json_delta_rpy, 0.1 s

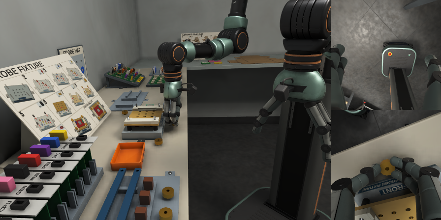R 470 -214 31, 0 0 -100, 86 50 0, 13, tips 0 -16 144, 12 15 146, -12 15 146. L 484 183 114, 0 0 -100, 0 -100 0, 126, tips 0 75 145, 12 -74 147, -12 -74 147. Base. Camera 941 367 348, -56 -75 -35, -79 61 -5

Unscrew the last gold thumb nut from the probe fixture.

{"right": {"position": {"x": 0.3, "y": -0.1, "z": -4.4}, "grip": 0.00}}
